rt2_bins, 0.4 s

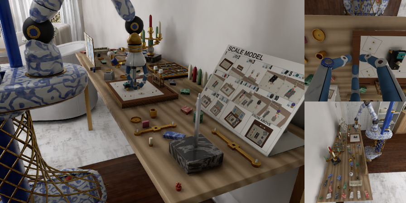R 413 -115 860, 0 0 -100, 49 87 1, 23, tips 0 -19 147, 17 9 147, -17 10 147. Base. Camera 78 -1082 1231, 36 84 -40, 92 -39 0

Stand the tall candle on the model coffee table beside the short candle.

0 113 56 123 128 128 128 214 128 128 128 128 128 128 128 128 128 128 128 128
